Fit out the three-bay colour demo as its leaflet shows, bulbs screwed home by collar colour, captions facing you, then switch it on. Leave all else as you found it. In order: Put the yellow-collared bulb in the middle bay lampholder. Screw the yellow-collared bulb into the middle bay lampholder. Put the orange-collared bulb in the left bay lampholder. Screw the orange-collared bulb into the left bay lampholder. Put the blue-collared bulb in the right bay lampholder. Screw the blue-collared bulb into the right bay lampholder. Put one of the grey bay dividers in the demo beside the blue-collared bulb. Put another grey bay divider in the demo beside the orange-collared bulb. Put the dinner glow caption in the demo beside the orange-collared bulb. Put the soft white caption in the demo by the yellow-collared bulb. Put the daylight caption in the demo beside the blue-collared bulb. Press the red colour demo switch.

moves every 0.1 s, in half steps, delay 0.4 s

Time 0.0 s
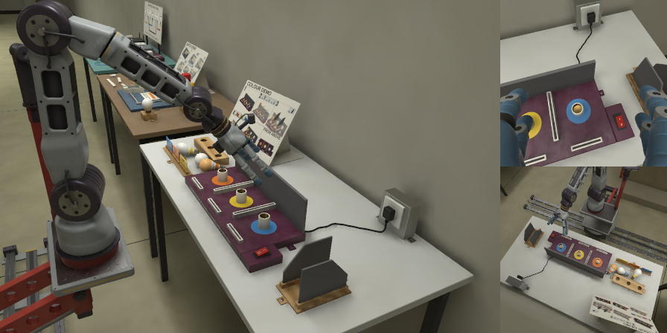C527 R508633514563576515520503402126t518426647i518574647m482574647r482426647e389537489

hold
R493504514501498504500t500504500i500496500m500496500r500504500
R484510535503496507500t500507500i500493500m500493500r500507500
R472516559503492512500t500509500i500491500m500491500r500509500
R459522581503488518500t500510500i500490500m500490500r500510500
R453524592502486521500t500508500i500490500m500490500r500510500
R454524594502486521500t500507500i500490500m500490500r500510500
R454524596500486522500t500505500i500489500m500489500r500511500
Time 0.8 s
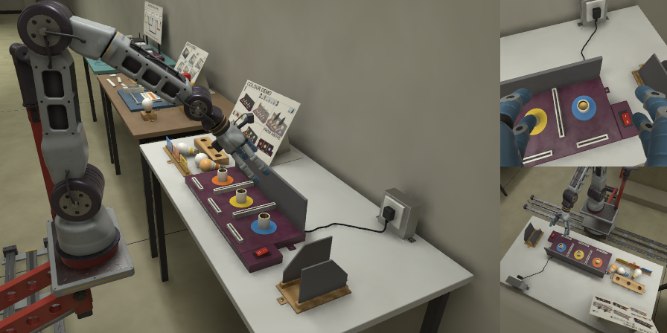C527 R506635519560578518522505403120t518432647i518568647m482568647r482432647e389537489

R452524597500486522500t500506500i500489500m500489500r500511500
R452526597497486520500t500506500i500489500m500489500r500511500
R452526597496486521500t500507500i500496500m500496500r500504500
R453526598495488519500t500508500i500496500m500496500r500504500
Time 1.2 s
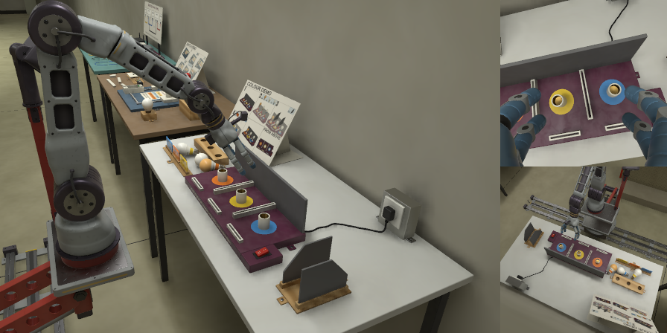C527 R496640538546586523530509405096t518443647i518555647m482555647r482445647e392537490

R452524597495488519500t500505500i500500499m500500499r500500499
R452526597492488518500t500505500i500486499m500486499r500514499
R452526597491490516500t500498500i500499500m500499500r500501500
R452526597491492514500t500501499i500501500m500501500r500499500
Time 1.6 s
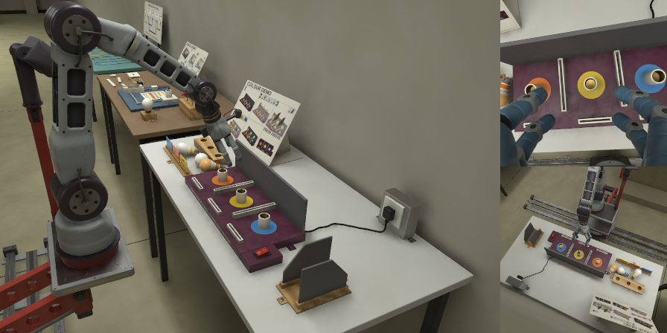C527 R485646559530592524538511408078t518451647i518545647m482545647r482455647e399538496

R452526597490492513500t500505500i500497500m500497500r500503500
R452526597490492513500t500503500i500502500m500502500r500498500
R452524597489492511500t500501500
R452526597488494509500
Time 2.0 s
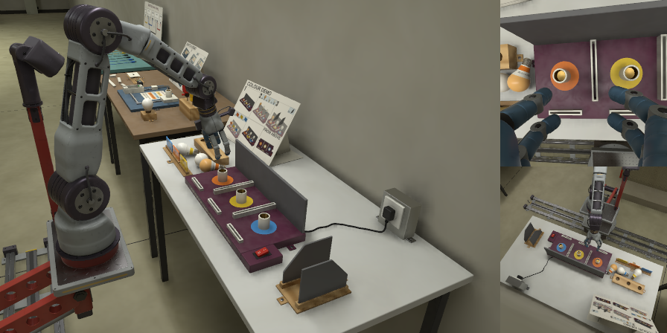C527 R474652580518597519543510410068t518455647i518539647m482539647r482461647e407541507

R452526597490496506500
R452526597491496506500
R450526595491498504500
R450526595493500503500
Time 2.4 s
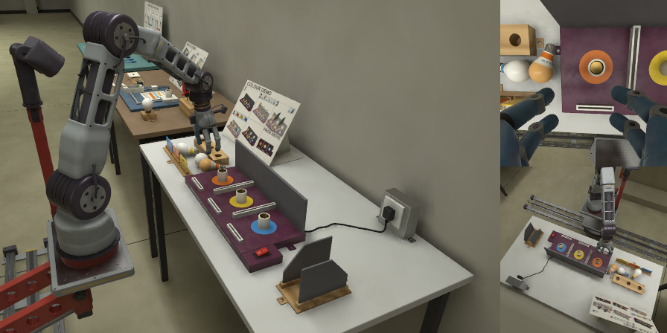C527 R464657600509599511547506412067t518458647i518541647m482541647r482459647e412546523

R452526597492500501500
R452526597494500500500
R450528595496500500500
R452526595497502497500
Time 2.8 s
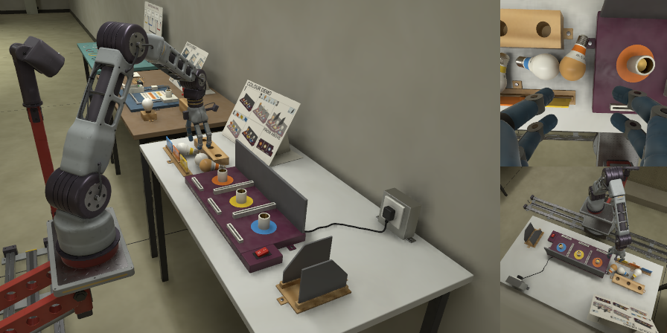C527 R453663621505600503549500413068t518458647i518542647m482542647r482458647e414555541

R452526595497504497500
R452526595499504496500
R452526595500506496500
R456524584502506495500
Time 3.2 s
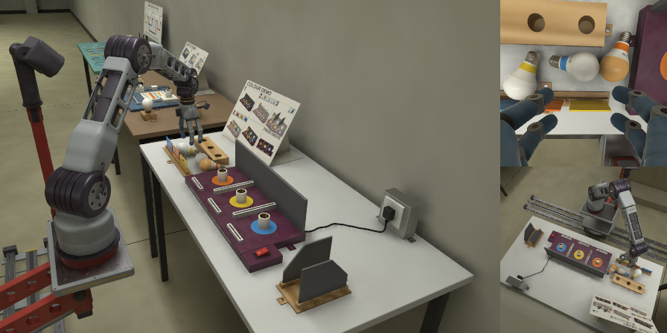C527 R442669641506600498549496413068t518458647i518542647m482542647r482458647e412566558

R464520566503504497500
R478512541504502499500
hold
hold
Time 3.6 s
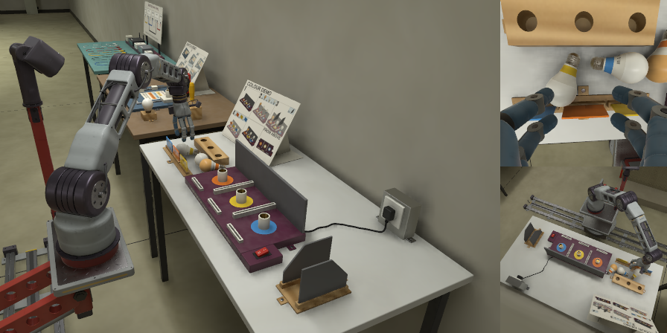C527 R432674661509600496545493411068t518458647i518542647m482542647r482458647e408583573

hold
R500500500
R500504500t500502500i500498500m500498500r500502500
R499516498499500498500t500504500i500494500m500494500r500506500
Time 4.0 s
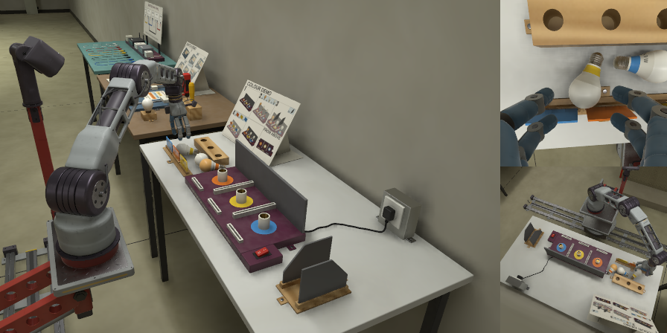C527 R428676669510599498544494410068t518458647i518542647m482542647r482458647e405592580

R497532497t500510499i500485498m500485498r500515498
R496546495497500499500t500503500i500496500m500496500r500504500
R496552495t500497500i500505500m500505500r500495500
R499548496i500508501m500508501r500492501
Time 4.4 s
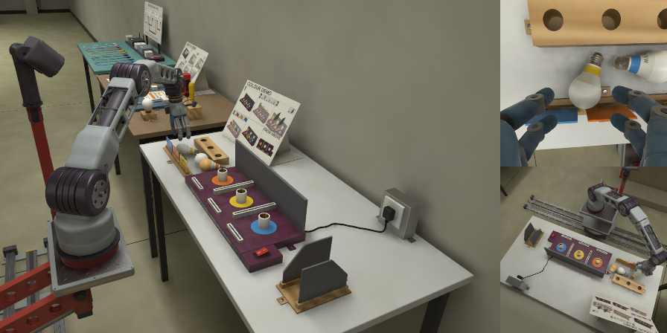C527 R428677669510599498544494410066t518459647i518541647m482541647r482459647e405591580

R501540497
R504530499
R504522499
R502512499
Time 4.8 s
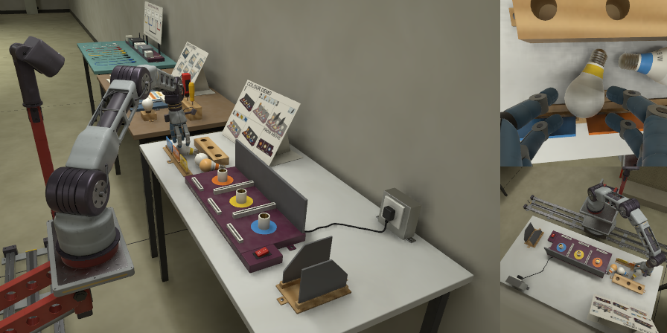C527 R427687668511599496543492410059t518462646i518537646m482537646r482463646e405594581

hold
hold
Rt500502500i500498500m500498500r500502500
Rt500506500i500494500m500494500r500506500
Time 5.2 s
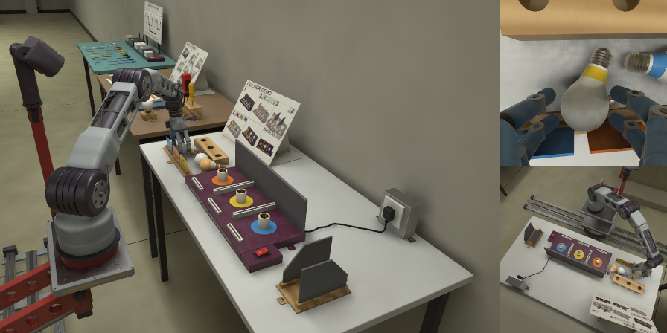C527 R428692667511599497543492410063t518460646i518539647m482539647r482461647e405596582

Rt500509500i500491500m500491500r500509500
Rt500510500i500489500m500489500r500511500
Rt500502500i500497499m500497499r500503499
Rt500507498i500488497m500490497r500511497
Rt500513496i500478493m500482494r500519494
Rt500517495i500473492m500477493r500524493
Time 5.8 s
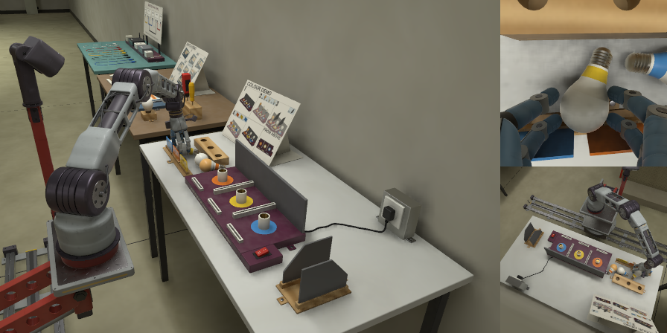C527 R428693667511599497543492410053t518466646i518535647m482535647r482465647e406597582

R500494500m500480494
R500474500i500475493
R502450495499498498500
R514436477493486494500
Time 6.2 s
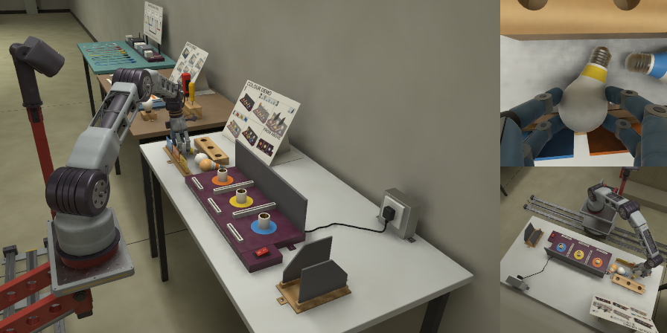C527 R428693667511599497543492410045t518470646i518531646m482527645r482470646e406597582

R528434457487472490500
R541450436481458486500
R548468421474448484500
R552480415471444486500
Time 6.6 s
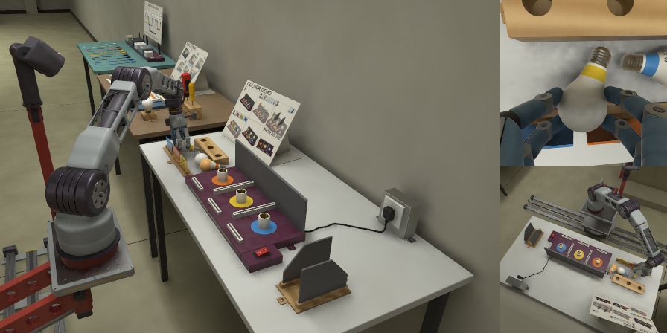C527 R428687667511599497544492411045t519470646i518531646m482526645r482471646e405594581

R554478414471444486500
R554478414469444487500
R552478415465444488500
R553480416464444491500
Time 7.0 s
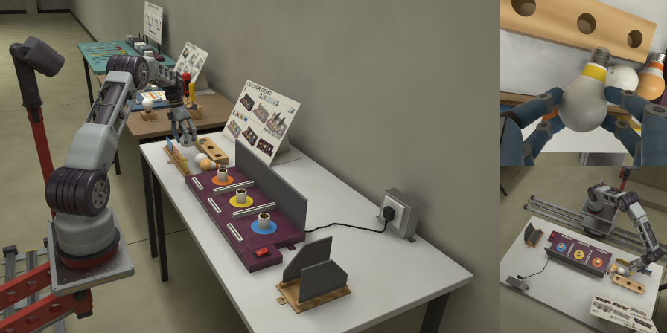C527 R436677654522597489566476429045t519470646i518531646m482526645r482471646e405583574

R555478416463446493500
R554478414461448494500
R552480415459450495500
R552480415458450497500
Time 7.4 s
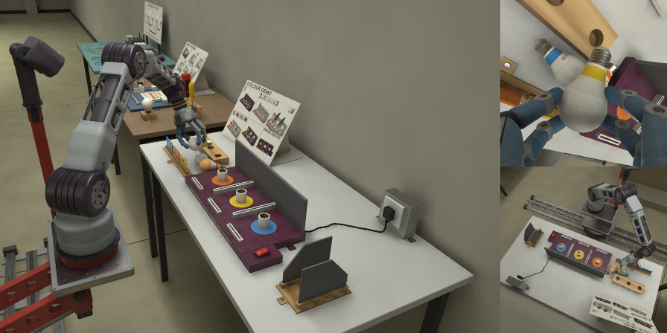C527 R448672635538590480585458469045t519470646i518531646m482526645r482471646e406572565

R552480415456450498500
R554478414456452498500
R555480416455456501500
R554478414454458503500
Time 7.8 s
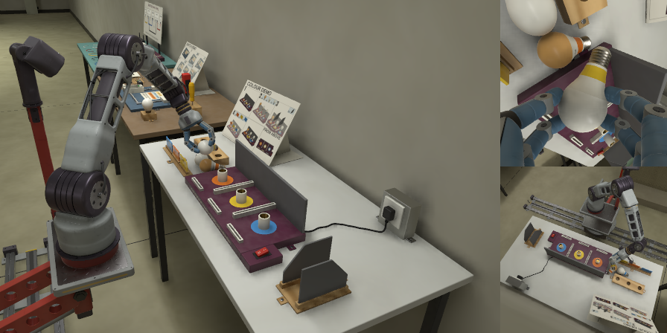C527 R460667616551582473586452517045t519470646i518531646m482526645r482471646e407564557

R552480415452458504500
R552478415452460504500
R555480416452462504500
R554478414453464506500
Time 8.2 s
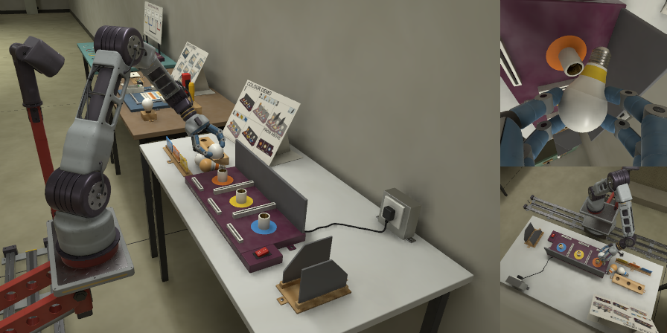C527 R472662598562572469572465560045t519470646i518531646m482526645r482471646e409558548

R554480414452464509500
R554484414452466509500
R549496422455472507500
R530520451472484505500
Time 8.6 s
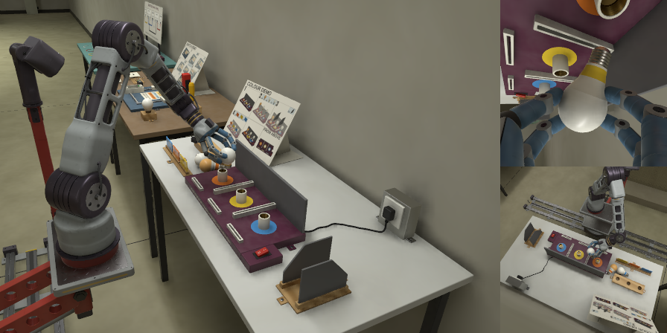C527 R484658579570563465550493587045t519470646i518531646m482526645r482471646e412553539

R510540483487494501500
R502530499
R500510500
hold
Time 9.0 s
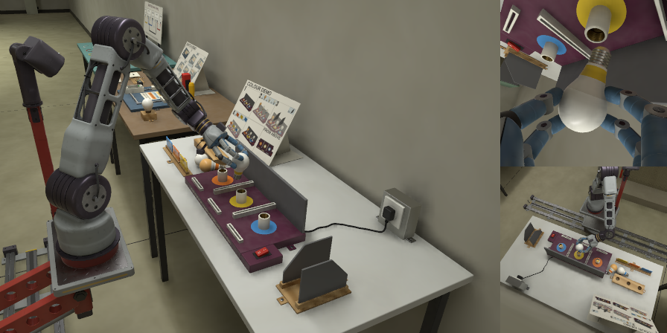C527 R496654561575555463526527593045t519470646i518531646m482526645r482471646e415550531

hold
R505512507501498502500
R512522513
R508524510
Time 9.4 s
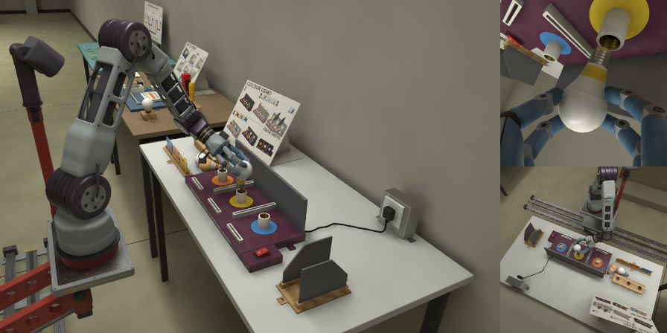C527 R497660559576553462523532592045t519470646i518531646m482526645r482471646e418552534

R503518503501500502500
R502512499
R506508498
R506508498
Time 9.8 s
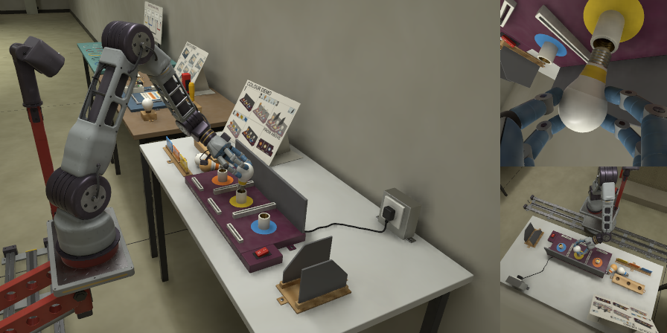C527 R499663560576554463522532592045t519470646i518531646m482526645r482471646e419553535

R507508497499500498500
R502508499497500493500
R497504503492500486500
R490504508490500480500
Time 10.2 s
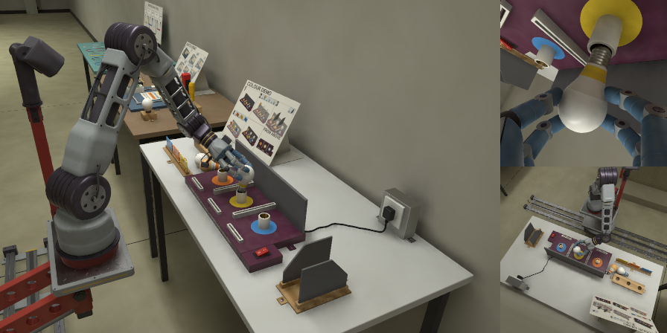C527 R499665560575554463522532592044t519470646i518530646m482526645r482470646e421555537

R487504510491500478500
R484506509491500478500
R486508508493500481500
R490508506496500489500
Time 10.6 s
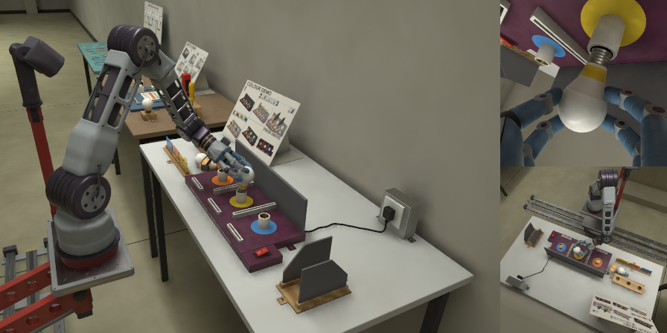C527 R499666560578548461524535591045t519470646i518530646m482526645r482471646e421556539

R495506504
hold
hold
Rt500509498i500488497m500491497r500512497
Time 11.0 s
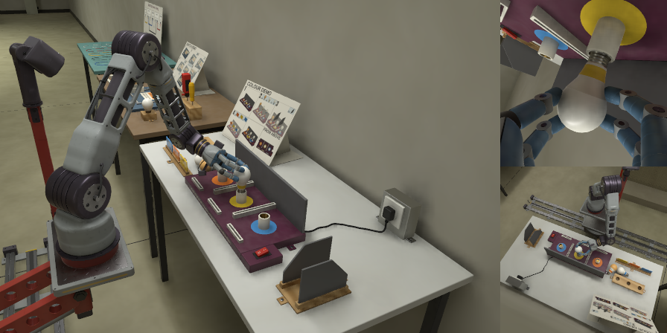C527 R496667562584535458529537589045t519469646i518530646m482525645r482471646e421561547

R499502503t500501500i500500501m500500501r500501500
Rt500499500i500501500m500501500r500499500
R499500503
Ri500501500m500501500
R501498502501502502500t500500499m500501500r500501500
R501500502497508514500t500496500i500505500m500505500r500496500
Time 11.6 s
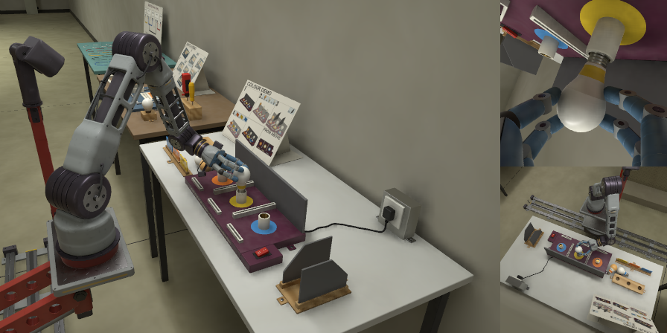C527 R496667562584534458529537588047t519467646i518530646m482526646r482468646e421562548

R503500501497516529500t499493500i500507500m500511501r500493500
R506498498498520548500m500510501r500493500
R507494497504520563500t500499501m500507501
R507492497507510571500t500501500i500502500r500499500
R506494500508494570500m500502500
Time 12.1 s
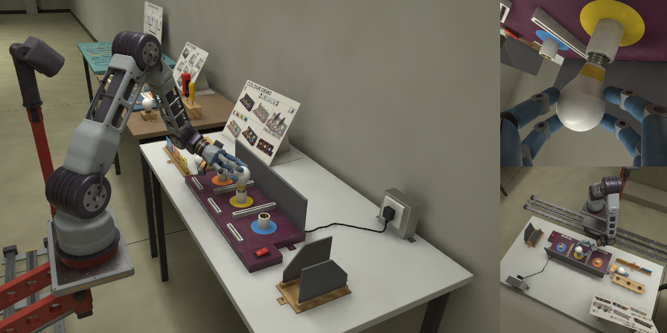C527 R496667562582538456529539587051t519465646i518532646m482528645r482466647e421562548

R506494500507478566500r500501500
R504496499505466561500
R503496497500454554500
R503498497498444548500
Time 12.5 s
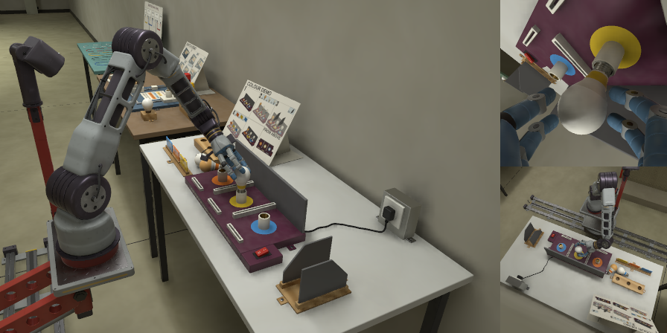C527 R496667561553567448521549585061t519460647i518538646m482538647r482460647e424558540

R503498497499438546500
R501498497500436543500
R501498497502434538500
R501498497506432536500
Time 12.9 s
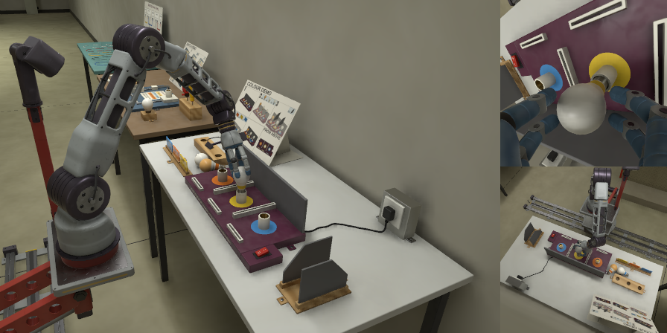C527 R496667562529587459479547586062t518461646i518538646m482539647r482461647e427555531

R503498497509430533500
R503500497509430529500
R501498497510430526500
R501498497513428523500
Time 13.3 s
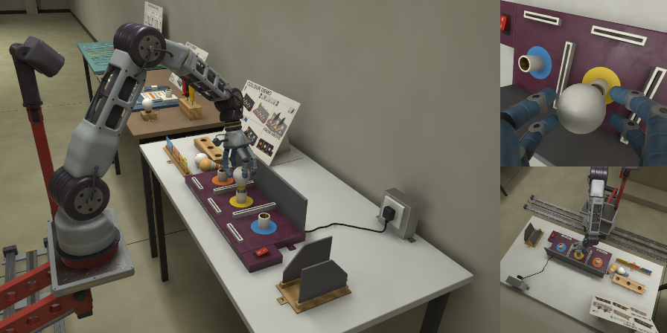C527 R496666562517594470430533564062t518461646i518538646m482539647r482461647e429553527

R503498497516428519500
R501498497517430515500
R501500497514440509500
R501500497511456506500
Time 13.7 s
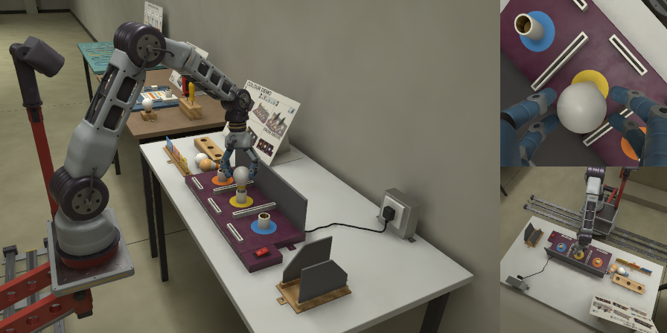C527 R496666561507598483403511521062t518461646i518538646m482539647r482461647e430552522

R502500499506476504500
hold
R500500500500498500500
hold
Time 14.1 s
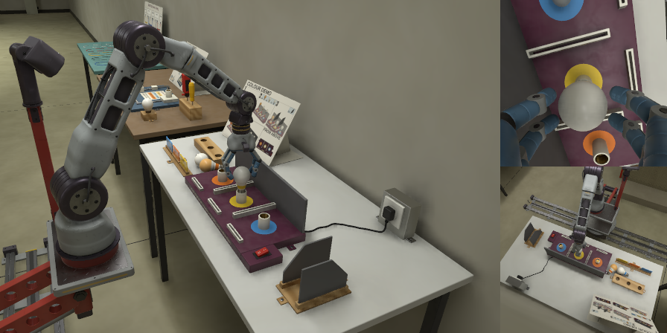C527 R496666561501600497404500472062t518461646i518538646m482539647r482461647e431551518

hold
Rt500502500i500498500m500498500r500502500
R499502498502502499500t500505500i500495500m500495500r500505500
R501502497r500505500
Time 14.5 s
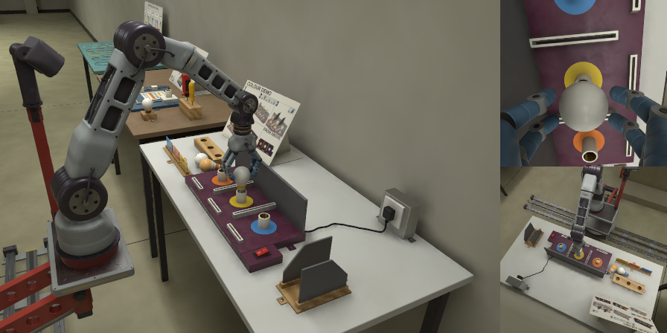C527 R497666561500600499408499462062t518461646i518538646m482539647r482461647e431551517

R501502497500508500500t500505500i500495500m500495500r500505500
R502502499500548500500t500504500i500496500m500495500r500505500
R500500500500590500500t500505500i500496500m500495500r500505500
R500500500500608500500t500502500i500496500m500496499r500504499
R500500500500612500500t500509498i500487497m500487497r500513497
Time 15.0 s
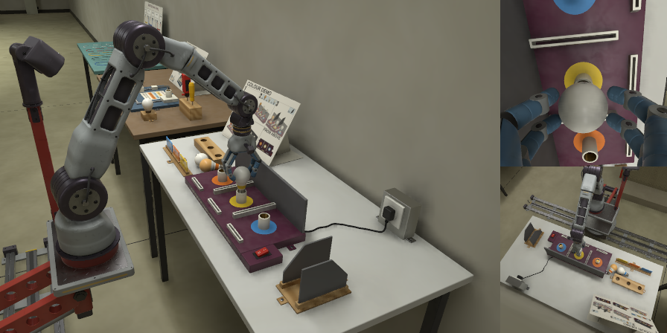C527 R497666561500600500407500462054t518465646i518535646m482535647r482464647e431551517

R500500500500614500500t500515496i500478494m500478494r500522494
R500500500500614500500t500517495i500476493m500476493r500524493
R500500500500614500500t500515496i500480494m500480494r500520494
R500500500500614500500t500511497i500485496m500485496r500516496
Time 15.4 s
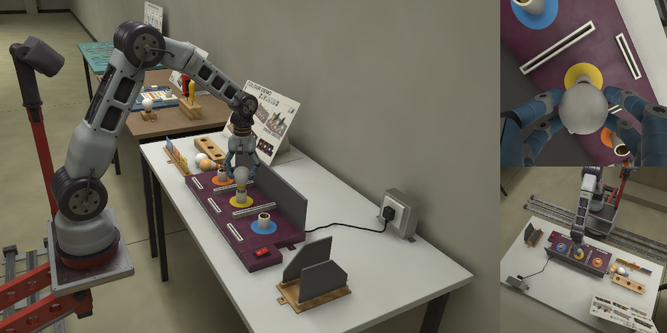C527 R497666561500600500401500516045t518469646i518531646m482530646r482470646e431551517

R500500500500612500500t500509498i500488497m500488497r500512497
R498500501500612500500t500507499i500491498m500491498r500510498
R498500501500614500500t499506499i500492498m500492498r500509498
R498500501500614500500i500493499m500493499r500508499
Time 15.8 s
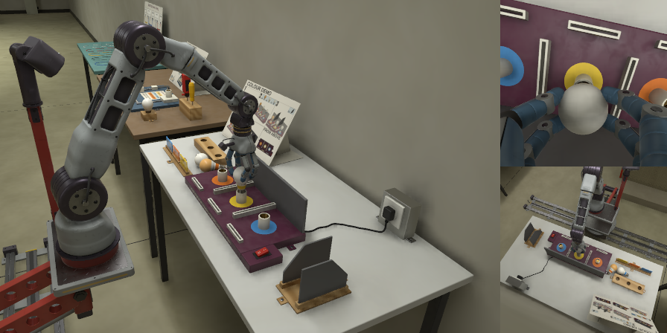C527 R497666561500600500446500584040t519471646i518528646m482527646r482472646e431551517

R498500501502614499500t500505499i500494499m500494499
R498502501502614499500r500507499
R498502501501612502500
R498502501501612502500i500494499m500494499r500506499
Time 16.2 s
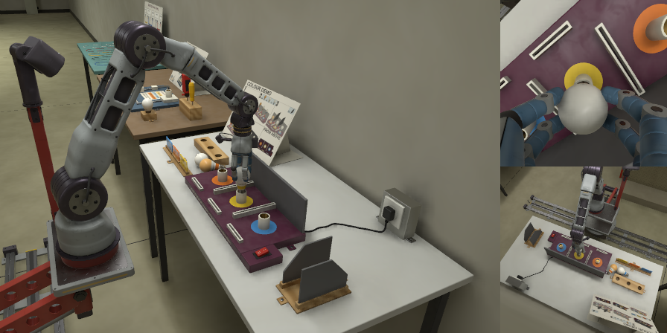C527 R497667561500600500527500596042t519470646i518528646m482528646r482471646e431551517

R498502501500614500500t500504499
R499502503500614500500r500505499
R499502503500614500500i500495499m500495499
R501502502502614499500t500503499
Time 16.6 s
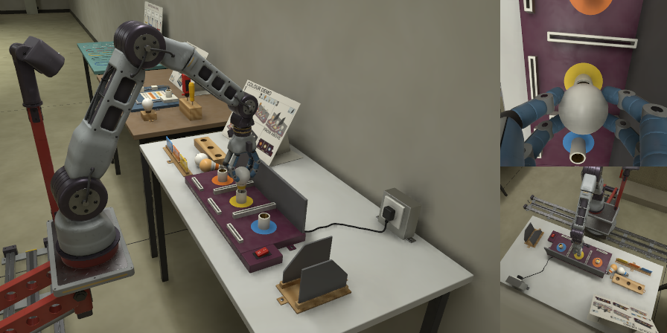C527 R497667560500600500590500544042t519471646i518529646m482528646r482471646e432551517

R501502502502612499500r500504499
R501502502500612500500t500504499i500493498m500493498r500505498
R501502502500614500500t500505499i500492498m500492498r500507498
R501500502500614500500t500506499i500491498m500491498r500508498
